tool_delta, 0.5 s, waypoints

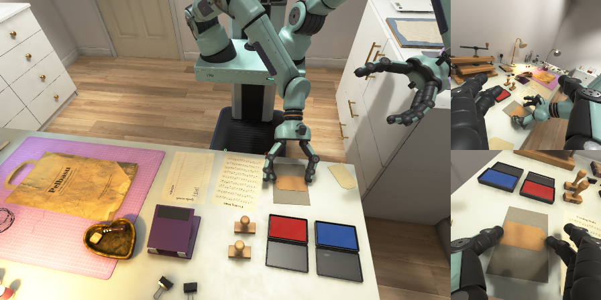R 179 669 468, -7 66 -75, -99 -11 -1, 102, tips 0 -56 177, 15 85 178, -15 53 179. L 365 388 505, -91 10 -41, -42 -33 85, 128, tips 0 77 179, 15 -85 178, -15 -62 180. Camera 700, -4 75 66, 100 5 0

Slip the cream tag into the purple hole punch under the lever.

R521582424521489489499t500500500i500500500m500500500 L400453510499464526486t500488499i500501500m500508498
